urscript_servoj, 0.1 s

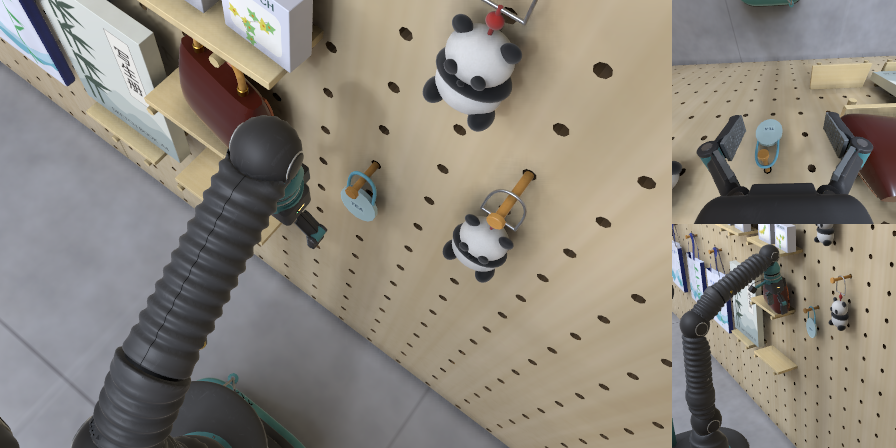R joints -9 -5 73 -1 105 9, 432 55 920, 13 1 -99, 0 100 1, 96. Torso joints 92. Camera 151 -195 1734, 36 21 -91, 61 -79 5
servoj([-0.1545, -0.0841, 1.2725, -0.0122, 1.8269, 0.1506])
rq_move(0)
set_torso([0.092])

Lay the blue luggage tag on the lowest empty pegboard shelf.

servoj([-0.1549, -0.0793, 1.2568, -0.0123, 1.8378, 0.1511])
set_torso([0.067])
